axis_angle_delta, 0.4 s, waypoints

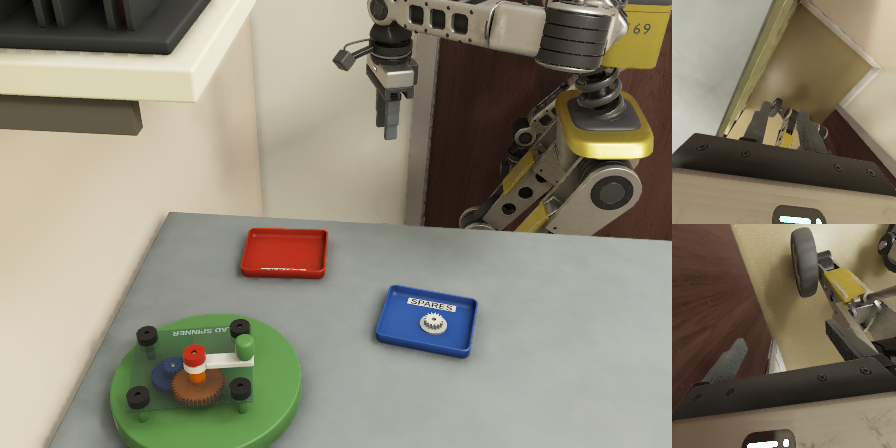R 41 -272 459, 0 0 -100, 1 100 0, 110. L 381 340 978, 0 1 -100, 35 -94 -1, 38. Base. Camera 344 1417 1532, 9 -81 -58, -99 -12 0

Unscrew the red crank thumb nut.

right position: 0.0 0.0 0.0
left position: 0.0 0.0 0.0; rotation: -0.72 -0.70 0.00 0.1
base: 2.3 0.0 -0.2
